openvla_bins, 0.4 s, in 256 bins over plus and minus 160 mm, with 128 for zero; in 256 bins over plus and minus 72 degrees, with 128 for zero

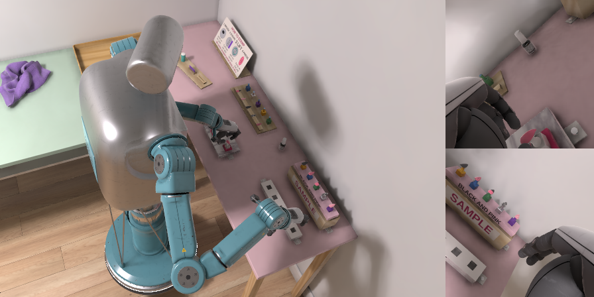R 208 259 1339, -9 59 80, 91 -28 30, 96, tips 15 -12 123, 24 105 124, 6 106 125. L 19 -31 1711, -9 60 79, -88 32 -34, 12, tips 18 -28 106, 17 -66 108, 6 -43 74. Base. Camera 2213, 9 -59 -80

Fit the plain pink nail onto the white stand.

128 128 128 128 128 128 255 128 128 128 128 128 128 128 128 128 128 127 126 128 128 128 28 128 126 128 128 130 128 128 128 128 128 128 128
